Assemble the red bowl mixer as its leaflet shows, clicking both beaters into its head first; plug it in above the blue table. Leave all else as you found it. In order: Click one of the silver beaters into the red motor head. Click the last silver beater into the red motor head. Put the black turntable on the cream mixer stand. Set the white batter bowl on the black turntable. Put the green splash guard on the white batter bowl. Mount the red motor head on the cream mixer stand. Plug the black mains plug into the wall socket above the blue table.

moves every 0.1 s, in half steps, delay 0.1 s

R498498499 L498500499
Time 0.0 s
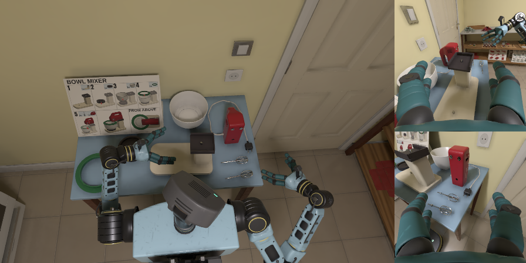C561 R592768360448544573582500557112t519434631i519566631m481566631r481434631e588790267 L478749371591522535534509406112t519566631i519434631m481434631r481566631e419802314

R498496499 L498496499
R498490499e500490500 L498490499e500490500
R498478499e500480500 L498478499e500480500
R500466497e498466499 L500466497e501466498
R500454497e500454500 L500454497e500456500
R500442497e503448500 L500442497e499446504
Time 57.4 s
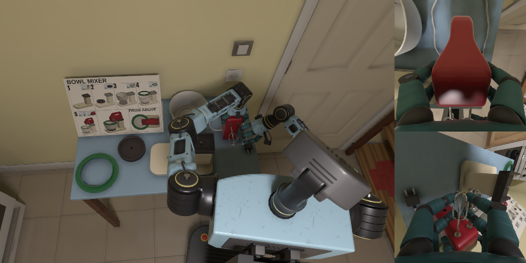C561 R559768392439579489422439487018t518484630i519519631m481517630r481484630e632731333 L550774421500600509599499512080t519548631i519452632m481451632r481548631e494711364

Rr500492501 Li500497500m500498500r500503500
Rr500500501
Rr500504500
hold
hold
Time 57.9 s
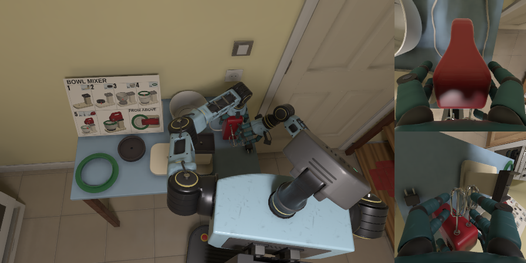C561 R559768393440579489422439487036t518474631i519526631m481525631r481472631e632731333 L550774422500600509599499512099t519558631i519442632m481443631r481558631e494711364

R518476500 L501472496
R537454499500502500500 L499442494
R564438498496512499500 L490406490503502500500
R580438494491522495500 L476388482504504501500t500502500i500498500m500498500r500502500
R587452489488534493500 L439400476510512503500
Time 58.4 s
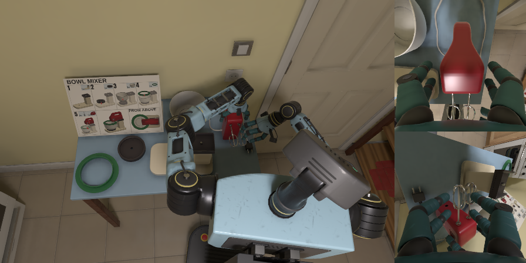C561 R565762393439579491421439490036t518474631i519526631m481526631r481474631e636730333 L549765421500599510599499511099t519558631i519442632m481443631r481558631e492709365

R584466484485540490500 L403424469516522503500e384478480
R578478481485544490500 L375448466520528504500e361480460
R575482482485546487500 L360462465520532504500t500503500i500497500m500496500r500503500
R575484482485548487500 L354470463522532505500
R575486482483548489500 L354474463522532505500
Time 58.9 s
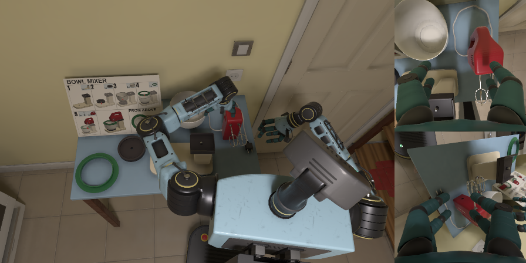C561 R583755390444583501419446522036t518474631i519526631m481526631r481474631e650729324 L526751415501597524600500493107t519562631i519439631m481438631r481561631e464704357

R576486480483548489500 L354478463519534505500m500499500
R578486481483546489500 L356484464516534506500t500503500i500497500m500498500r500503500
R578486481483546489500 L354492463513534506500m500498500
R577486483483546489500 L355500465508534506500
R574486483483548489500 L356512464502534507500
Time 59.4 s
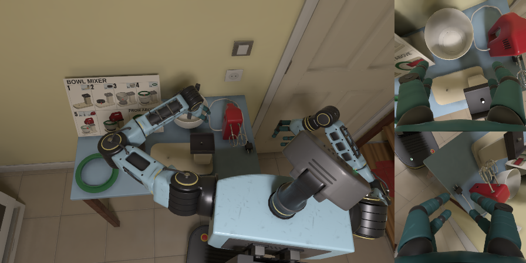C561 R597753387451587508427454551036t518474631i519526631m481526631r481474631e657727318 L500748410505594534596505473112t519565631i519435631m481435631r481565631e444698341

R571486483485548490500t500498500i500502500m500502500r500498500 L358522465496532507500t500501500i500499500m500499500r500501500
R568490484484548492500 L362536466491532508500
R565490484483546496500t500497500i500503500m500504500r500496500 L363544467485530508500
R561492486481548497500r500497500 L368554468481530510500
R556492489482548500500t500496500i500505500m500505500r500495500 L371560468477530512500
